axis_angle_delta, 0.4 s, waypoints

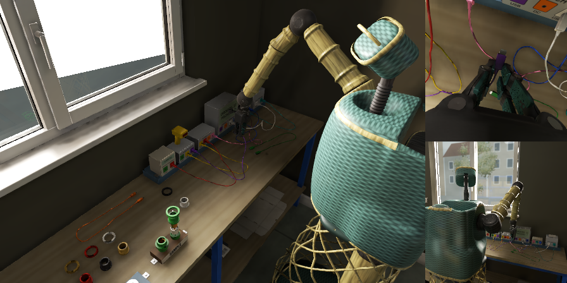R 737 -204 120, 9 -1 -100, -2 -100 0, 16. Camera -106 1064 1162, 51 -62 -59, -77 -64 1

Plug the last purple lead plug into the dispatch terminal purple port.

position: 5.9 -1.2 -3.1; rotation: 0.11 -0.17 0.98 3.1; gripper: 0.8
